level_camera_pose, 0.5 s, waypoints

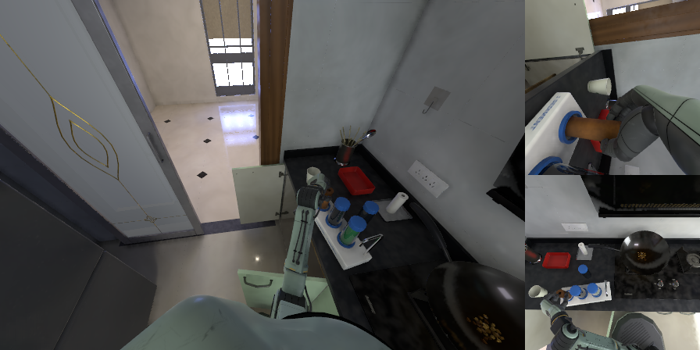R 299 627 531, 73 66 15, -12 -10 99, 36, tips 19 28 148, 31 82 150, 8 84 150, -13 49 74. Base. Camera 766, 0 69 72, 100 0 0
R575657383573566515488490599036t500500500i500500500m500500500r500500500 B500500500

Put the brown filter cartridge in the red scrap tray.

R575654383573567516488490599021t503527493i498484496m500487496r500502495
